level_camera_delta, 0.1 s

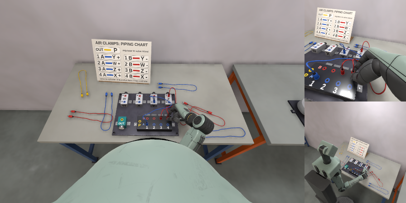R 103 735 385, -49 87 5, 9 -1 100, 0, tips 20 44 148, 21 71 151, 8 54 76, -13 52 67. Base. Head 0 56. Camera 811, 0 83 56, 100 0 0

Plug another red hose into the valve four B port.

R500499500500500500501t500499500i500501500m500499501r500500500 B500500500
